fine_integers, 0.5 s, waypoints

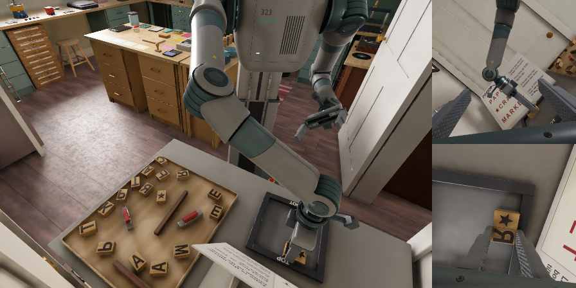R 677 9 873, 0 -1 -100, 90 -43 1, 44. L 360 130 1059, 83 -54 15, -32 -67 -67, 128. Base. Camera 968 -223 1530, -75 1 -66, 0 100 2
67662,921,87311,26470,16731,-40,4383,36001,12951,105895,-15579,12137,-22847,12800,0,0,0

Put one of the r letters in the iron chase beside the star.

67813,1001,87280,26587,16683,-27,5583,36026,12936,105892,-15562,12257,-22798,12800,8,1,11
